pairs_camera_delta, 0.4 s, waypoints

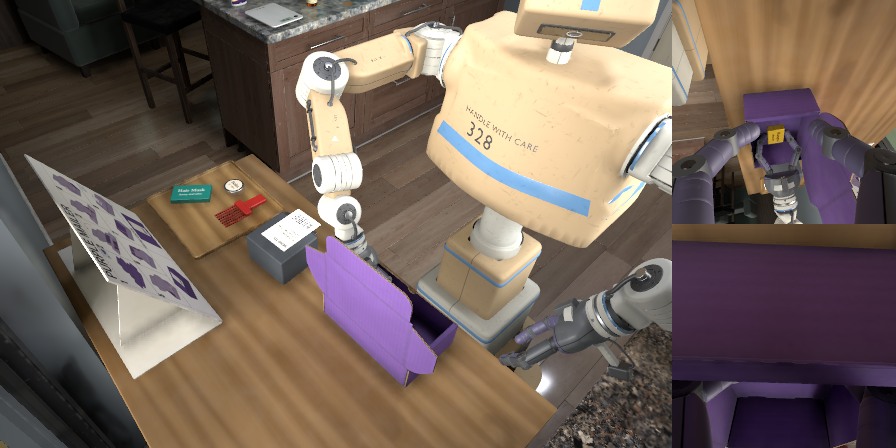R 79 179 969, 31 87 38, 74 -47 48, 44, tips 0 -29 146, 0 31 146. L 282 194 734, -47 47 75, -65 39 -65, 40, tips 0 28 146, 0 -28 147. Base. Camera 830, 1 -71 -71

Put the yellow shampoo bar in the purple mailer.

R: position x=+1 y=-7 z=-6 rotation rx=+0.1 ry=+0.0 rz=+0.0 grip=+6 thumb thumb_x=+0 thumb_y=-4 thumb_z=+0 index index_x=+0 index_y=+2 index_z=+0 | L: position x=+0 y=+0 z=+0 rotation rx=-0.1 ry=+0.0 rz=+0.0 thumb thumb_x=+0 thumb_y=+0 thumb_z=+0 index index_x=+0 index_y=+0 index_z=+0 | base forward=+0 left=+0 turn_left=+0.0
